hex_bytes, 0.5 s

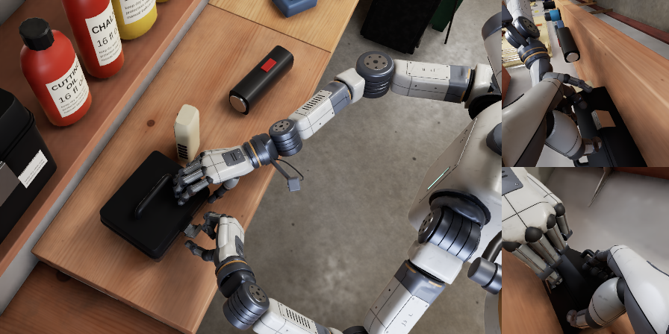R -40 907 391, -55 77 -32, -73 -63 -27, 68, tips 15 6 124, 21 88 126, 3 88 125, -12 89 122, -27 90 109. L -32 909 320, -74 53 41, -49 0 -87, 33, tips 15 -14 124, 15 -81 125, 7 -44 74, -10 -40 66, -21 -39 59. Camera 981, 7 89 46, 100 -8 0

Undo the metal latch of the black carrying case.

8008008008008008007358008008008008008008067FC7F38008008008008008007E09438C476A7FE7A3AD9800800800800800800800800800800800800800800800
